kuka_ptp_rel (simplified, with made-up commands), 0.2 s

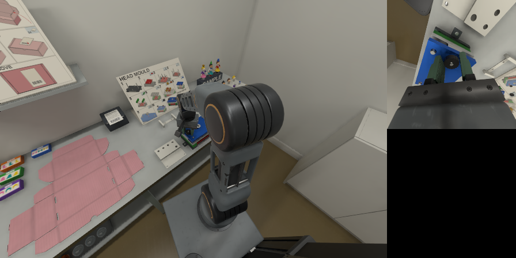R joints 6 3 123 0 53 -149, 404 -38 100, 0 0 -100, 61 79 0, 34. Torso joints 367. Base. Head -27 49. Camera 9 131 611, 58 -30 -76, -45 -89 0

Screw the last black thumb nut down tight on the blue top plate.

PTP_REL {A1 -0.01, A2 0.04, A3 0.05, A4 -0.01, A5 -0.10, A6 0.11}
GRIP(0.0)
